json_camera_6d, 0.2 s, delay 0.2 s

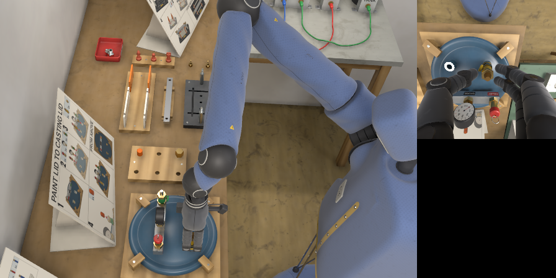R -45 273 1432, -7 64 77, -5 77 -64, 34, tips 0 -30 176, 15 27 178, -15 27 178. Base. Camera 1389, 7 -63 -77
{"arm": {"position": [-0.045, 0.273, 1.432], "rotation": [0.996, 0.081, 0.026, -0.046, 0.767, -0.640], "gripper": 0.034, "thumb": [0.000, -0.030, 0.176], "index": [0.015, 0.027, 0.178], "middle": [-0.015, 0.027, 0.178]}, "base": [0.000, 0.000, 0.000]}

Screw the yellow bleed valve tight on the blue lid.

{"arm": {"position": [-0.048, 0.273, 1.431], "rotation": [0.730, -0.490, 0.477, 0.680, 0.594, -0.431], "gripper": 0.035, "thumb": [0.000, -0.030, 0.176], "index": [0.015, 0.027, 0.178], "middle": [-0.015, 0.028, 0.178]}, "base": [0.000, 0.000, 0.000]}
